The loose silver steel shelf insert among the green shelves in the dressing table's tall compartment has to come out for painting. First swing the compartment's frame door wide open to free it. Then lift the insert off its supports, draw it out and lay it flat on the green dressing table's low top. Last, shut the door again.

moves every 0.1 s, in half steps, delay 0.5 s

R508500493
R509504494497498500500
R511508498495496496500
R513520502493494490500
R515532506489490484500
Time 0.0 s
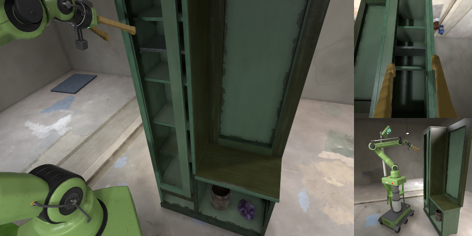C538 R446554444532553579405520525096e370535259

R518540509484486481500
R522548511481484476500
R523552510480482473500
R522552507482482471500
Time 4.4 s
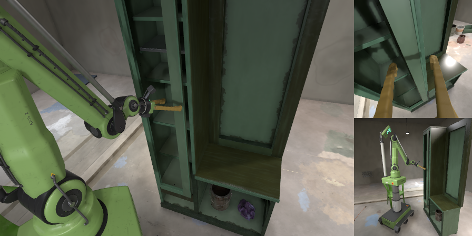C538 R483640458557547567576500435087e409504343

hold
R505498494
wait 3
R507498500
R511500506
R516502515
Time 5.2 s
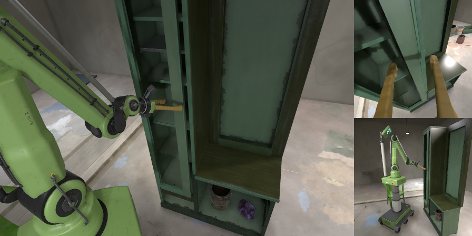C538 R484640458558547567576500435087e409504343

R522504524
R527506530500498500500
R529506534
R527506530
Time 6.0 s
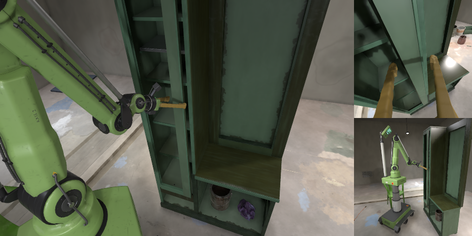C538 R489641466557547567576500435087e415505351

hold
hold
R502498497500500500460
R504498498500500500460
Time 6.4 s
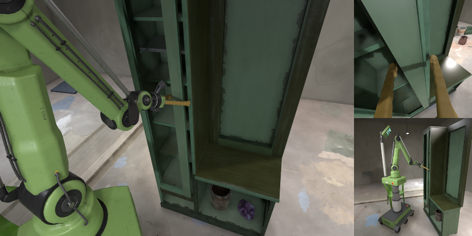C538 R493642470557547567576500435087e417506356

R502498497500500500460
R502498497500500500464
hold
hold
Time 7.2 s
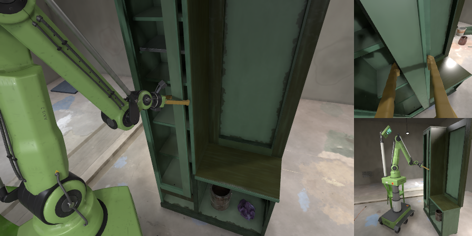C538 R493642471557547567576500435071e418506356

R496500485500504500500
R490500470499508502500
R479500457499512502500
R467500443500516500500
R456500432500520500500
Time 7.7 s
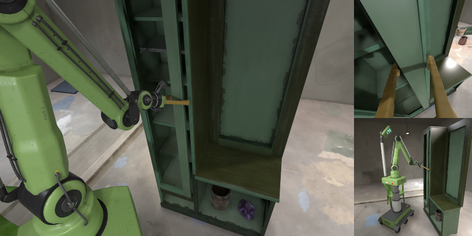C538 R493642471557547567576500435071e418506356

R445500429500524500500
R437500428500528500500
R433500435500526500500
R430500443500524500500
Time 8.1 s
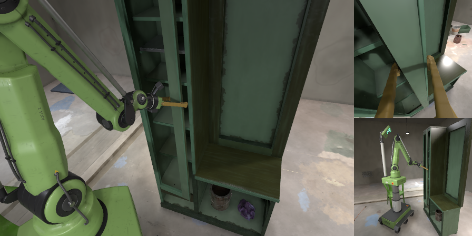C538 R490642465562548562571500430071e415506353

R430500453500524500500
R428500459500524500500
R428502466499522502500
R423502473498524503500
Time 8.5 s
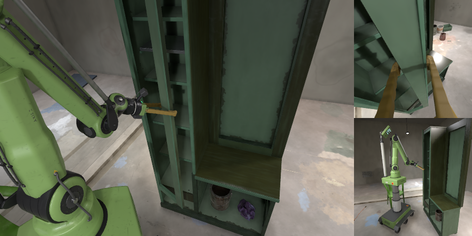C538 R477642449575547547553500415068e407504343

R424502478498520503519
R432502484496516502500
R450502490496508502533
R474500495498498503500
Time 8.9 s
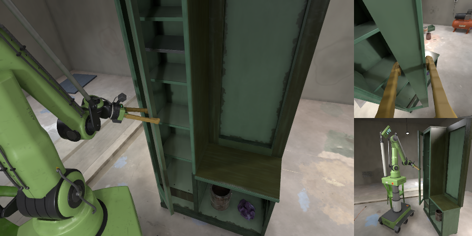C538 R461642439583546532535501406064e405504343

R491498498499490502500
R502498504500480500500
R506498512500472500500
R509496512502466501500
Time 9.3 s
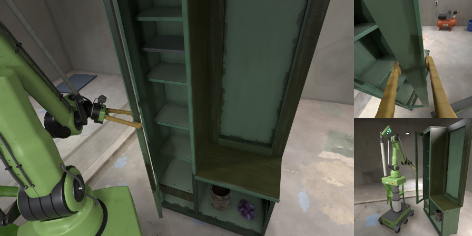C538 R445642435587546518520501402071e402505348

R506496515502462501500
R504498515500462500500
R500496513500464500500
R492496514502468501500
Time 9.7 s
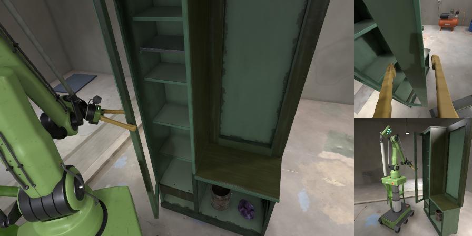C538 R443642436584547527530500405096e403504343

R479496512502476501500
R460498510500486500500
R439496512
R426498515
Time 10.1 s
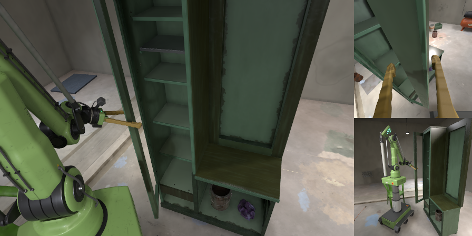C538 R444642440574547548555500416096e405504332

R420498517
R411498519500502500500
R409498525
R406498532499504502500
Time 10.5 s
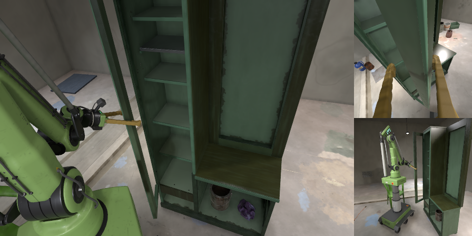C538 R439642441566547559566500425096e405504328

R410498537
R413498547499504502500
R418498553
R427498561502504501500
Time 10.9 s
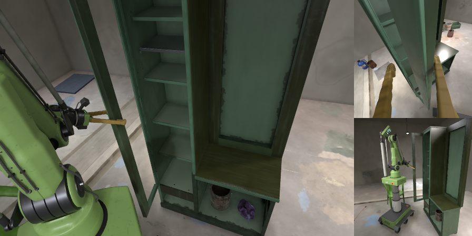C538 R418642445567546558566500425096e403504339

R435498567502504501500
R445498571500502500500
R453498570500502500500
R464498565500502500500
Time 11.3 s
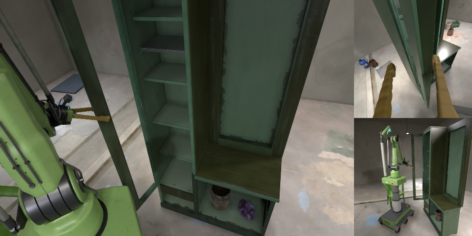C538 R399642455568547556563500423096e394505351

R471496558500502500500
R481496546
R488498533502500501500
R493498520
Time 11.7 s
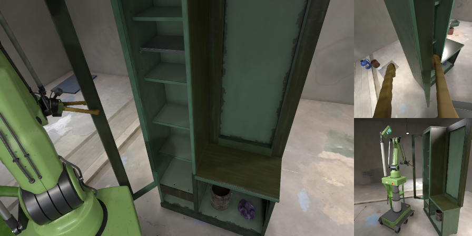C538 R385642470570547554561500421096e385509364

R497498510
hold
R501496498500500500500
hold
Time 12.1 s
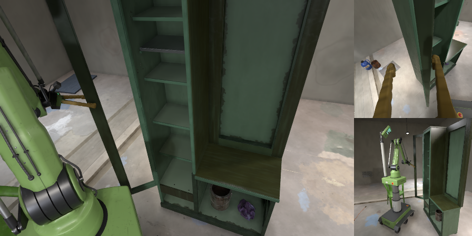C538 R379642481571547553560500420096e382511370

hold
hold
hold
R498498499
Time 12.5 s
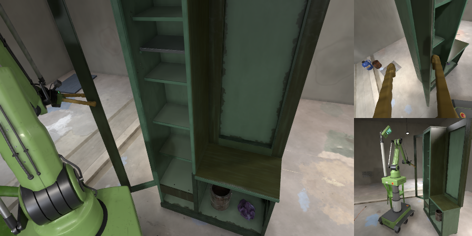C538 R378642485571547553560500420096e381512371

hold
hold
hold
R494492491
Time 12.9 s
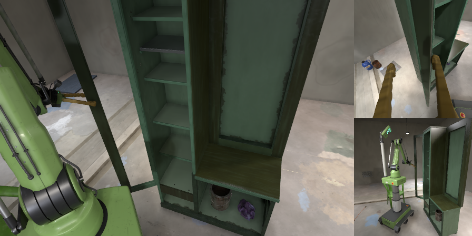C538 R378642485571547553560500420096e381512371

R488486483
R479478472
R471472458498498499496
R475468446496496495500
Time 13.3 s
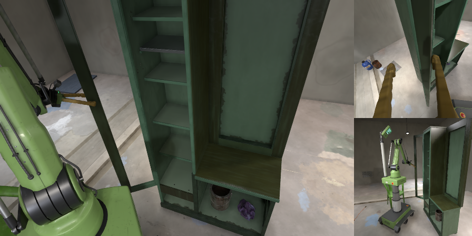C538 R378642485571547553560500420096e381512372

R485466439493492490492
R505466436488486483500
R523468435483482480494
R538470439482482477500
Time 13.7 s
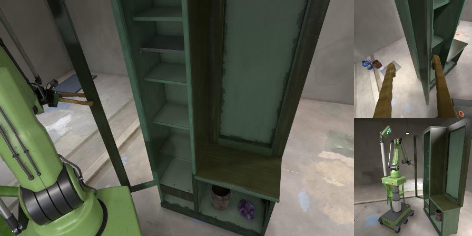C538 R374639480571547553560500420096e382510366

R547470447482484474496
R557470460482486471500
R566468475482488471497
R577466487482490471500
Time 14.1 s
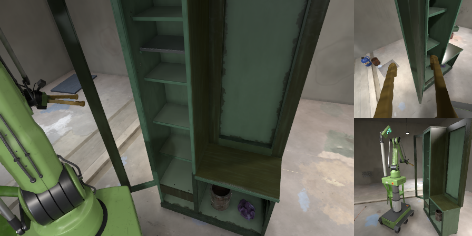C538 R372633469570545555565491424088e386507357

R586464499483490470496
R590464510486492469500
R594464518486494469497
R596464525486494469500
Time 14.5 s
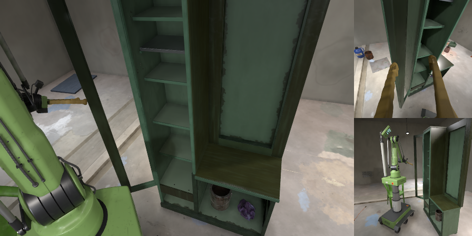C538 R384626457572538558570465438080e398504343

R594464528484496471497
R594464531484496471500
R594464531484496471497
R596464532483496470500
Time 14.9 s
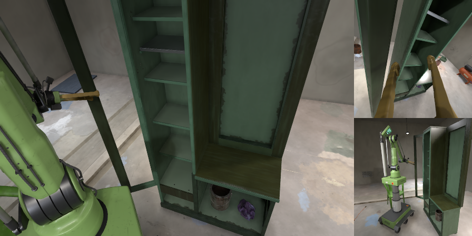C538 R400620458575531559564444447074e403504337

R594464535484494471497
R594464535484494471500
R595464533483496470496
R595466533484496471500
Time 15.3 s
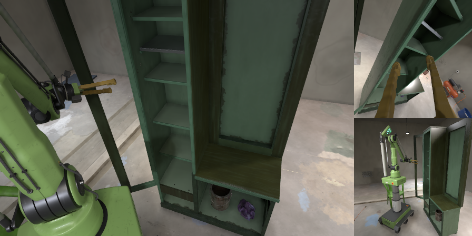C538 R424611465579521558550423460067e405504333

R595466536484496471497
R594464535483496472500
R591466535483496472500
R584468531484496475500
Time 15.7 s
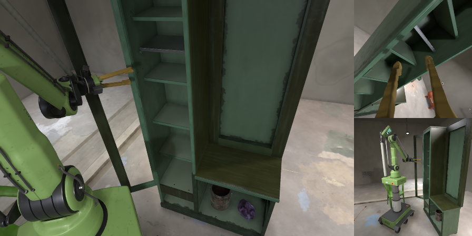C538 R444604473580511559533409473061e404504335

R572474527486498479500
R554480518489498484500
R534488511494498491500
R516492502499500494500
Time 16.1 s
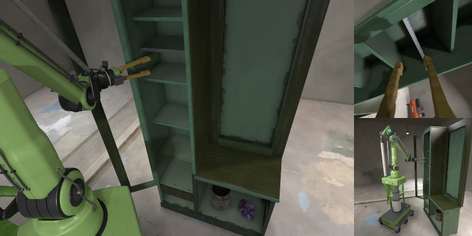C538 R462598480579503561515402485056e405504339

hold
hold
R501498498
hold
